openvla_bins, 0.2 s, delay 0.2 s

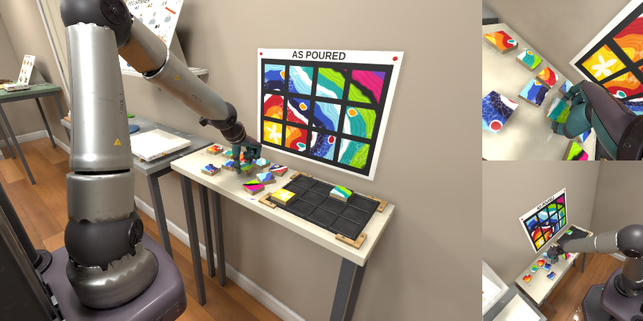R 12 18 872, 3 90 45, 59 -37 72, 28, tips 15 16 124, 16 76 125, 6 43 68, -10 40 60, -21 40 54. Base. Camera 437, -2 -89 -45

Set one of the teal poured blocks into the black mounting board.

145 129 107 128 130 129 36 128 128 128 128 128 128 128 128 127 128 128 128 128 128 127 128 128 128
